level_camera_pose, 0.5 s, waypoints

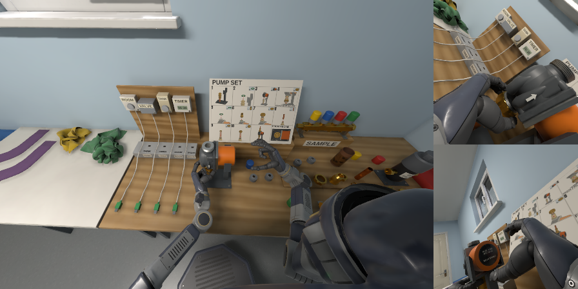R 158 492 363, -100 0 2, 2 -71 71, 89, tips 15 -5 124, 24 99 125, 6 98 126, -10 40 66, -21 39 59. L -35 560 367, 55 0 84, 84 -1 -55, 49, tips 14 -14 124, 24 -79 126, 5 -78 125, -10 -42 56, -22 -42 52. Base. Head -14 49. Camera 693, 0 75 66, 100 0 0
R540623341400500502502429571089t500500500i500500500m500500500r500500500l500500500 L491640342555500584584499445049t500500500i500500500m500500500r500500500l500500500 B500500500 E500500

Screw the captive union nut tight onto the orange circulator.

R540623341400500502502429571088 L492640341521500598598499479034t502473494i499515498m501512497r500498499
